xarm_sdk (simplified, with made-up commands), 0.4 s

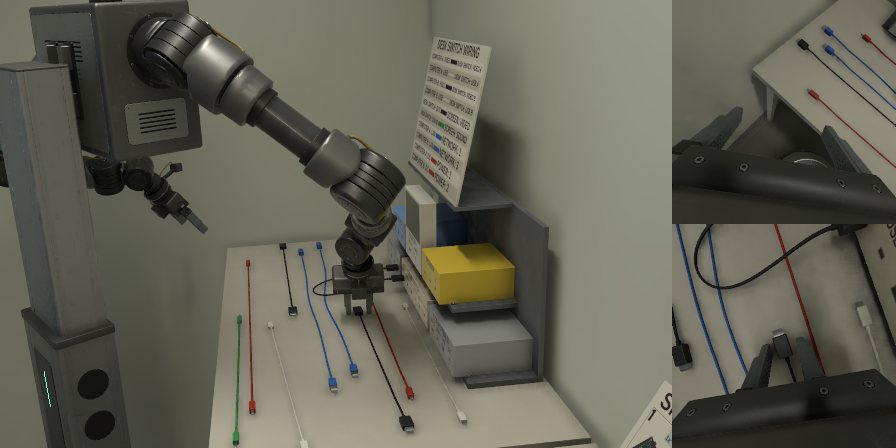R 457 -219 815, 26 34 -91, 79 -61 0, 35. L 333 320 929, 62 0 -79, 0 -100 0, 110. Base. Camera -509 -1403 1486, 58 76 -29, 78 -62 -5
right.set_servo_cartesian([457.0, -219.0, 815.1, -180.0, -25.1, 52.4])
right.set_gripper_position(268)
left.set_servo_cartesian([332.9, 319.8, 929.1, 179.8, -38.1, -0.1])
left.set_gripper_position(850)
base.move(0.0, 0.0, 0.0)

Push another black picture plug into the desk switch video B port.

right.set_servo_cartesian([457.2, -219.2, 814.3, -180.0, -25.1, 52.4])
right.set_gripper_position(20)
left.set_servo_cartesian([333.1, 320.0, 928.8, 179.8, -38.0, -0.1])
base.move(-0.1, 0.0, 0.0)
